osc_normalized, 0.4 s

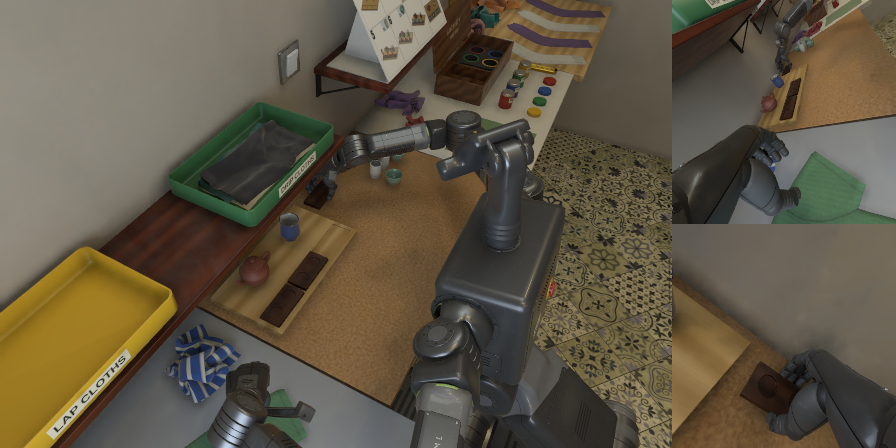R 617 -267 16, 2 0 -100, 100 2 2, 51, tips 16 15 124, 21 81 125, 4 82 125, -13 82 122, -28 79 109. L 349 393 124, 6 -8 -99, -56 82 -10, 46, tips 15 -16 124, 21 -77 125, 4 -78 125, -13 -78 122, -28 -80 109. Base. Camera 13 690 1047, 35 -60 -72, -87 -49 0

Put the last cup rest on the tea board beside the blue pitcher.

[-0.034, 0.013, 0.098, 0.000, 0.000, 0.000, 0.24, 0.000, 0.000, 0.000, 0.000, 0.000, 0.000, 0.000, 0.000, 0.000, 0.000, 0.000, 0.000, 0.000, 0.000, 0.000, 0.000, 0.000, 0.000, 0.000, 0.000, 0.000, 0.03, 0.000, 0.000, 0.000, 0.000, 0.000, 0.000, 0.000, 0.000, 0.000, 0.000, 0.000, 0.000, 0.000, 0.000, 0.000, 0.000, 0.000, 0.000]
